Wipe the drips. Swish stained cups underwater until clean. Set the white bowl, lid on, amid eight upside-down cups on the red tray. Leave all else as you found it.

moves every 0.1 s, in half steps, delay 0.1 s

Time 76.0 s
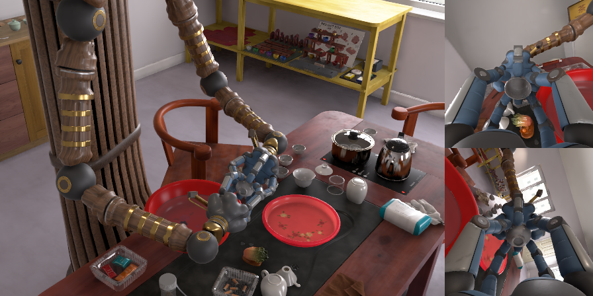C532 R518724552541500591584462462053t500465679i535500679m500537679r461500679e399707536 L519724555459500409416461538050t500533678i536500679m500463678r465500679e493707706

Rt500503499i497500499m500494498r505500499 Lt500501500i499500500m500501500r501500500
Rt500507498i493500497m500491497r508500497 L499498503499500498500i501500500m500499500r499500500
Rm500491497 Lt500502500i502500500m500498500r498500500
R497498499t500505498 L499498505t500502500i502500500
R494498494 L501498511t500503500i503500500m500497500r497500500
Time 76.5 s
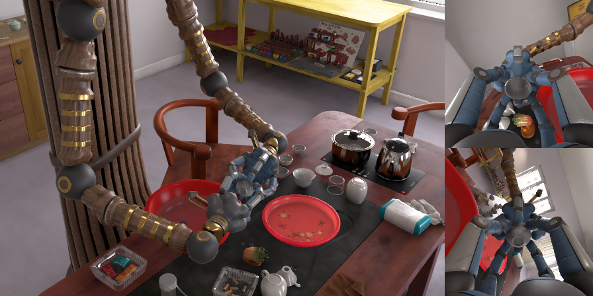C532 R518724552541500591584462462051t500465679i533500678m500536679r462500678e399707536 L520724555459500409415463538054t500535679i538500679m500461679r463500679e492707706

R492498486 L505500518501500502500t500509500i508500500m500492500r492500500
R491500480497502499500 L508500526503500501500t500509500m500492500
R496504481492504498500 L508504534504498495500t500507500i504500500m500495500
R508510491484506496500 L509508541508496491500m500499500e509488543
R522514502476508495500e496498493 L508512542514492488500e516480556
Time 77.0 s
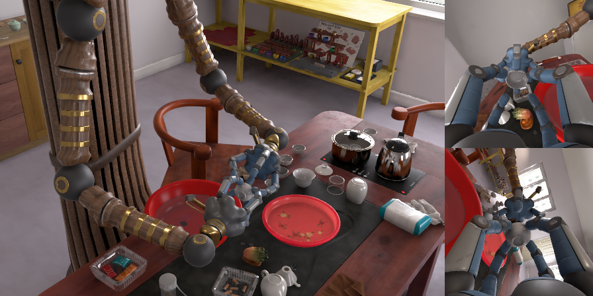C532 R518725547543504590583459462051t500465678i533500678m500536679r462500678e398707534 L522725561460503408414463536072t500545679i545500679m500454679r455500679e492706710

R535518512470512496500e495500503 L507516540520490482500e518474564
R541522520466514496500e495504515 L502520540523488480500e521468566
R543522524464516497500e495508519 L500522541525488479500
R543522524464516497500e495508519 L500522541526488481500
R543522524465516499500e497506515 L501522538527488482500
